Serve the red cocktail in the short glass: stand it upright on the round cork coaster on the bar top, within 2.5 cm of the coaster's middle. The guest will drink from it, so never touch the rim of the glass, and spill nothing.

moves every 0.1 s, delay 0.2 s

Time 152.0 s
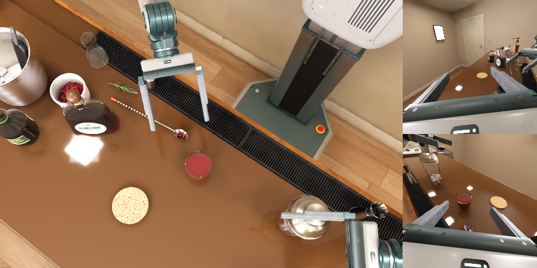C571 R489710326517550415401506484128e460700463 L542681250401514506506495600128e668717285

R509517501e492483500
R508515503500500502500e493484500
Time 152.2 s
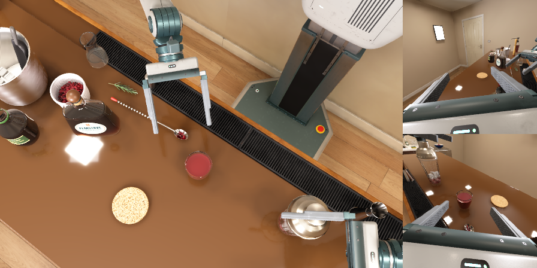C571 R490714325515550415401504485128e458696463 L542681250401514506506495600128e668718285

R508514504500500502500e493485502
R508513505e494486501
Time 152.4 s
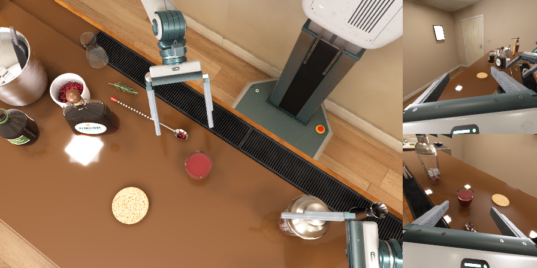C571 R492717326514550415401502485128e457693464 L542681250401514506506495600128e668718285

R508511506e495487501
R507510506500499501500e497491500
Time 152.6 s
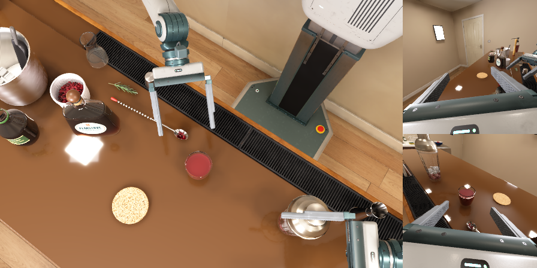C571 R493719326513550415401501485128e456691464 L542681250401514506506495600128e668718285

R506508506e497492501
R505507505e498495501
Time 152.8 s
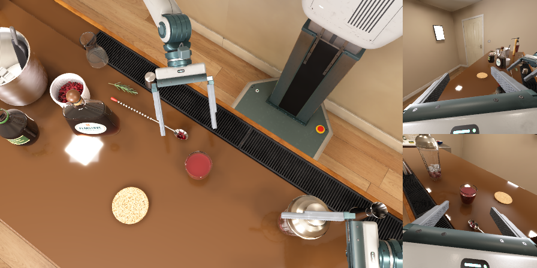C571 R494721327513550415401501485128e456689465 L542681250401514506506495600128e668717285

R505505504e498495500
R504503503
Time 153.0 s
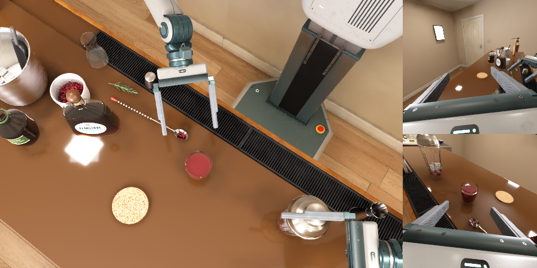C571 R495723328513550415401500485128e455688465 L542681250401514506506495600128e668718285

hold
hold
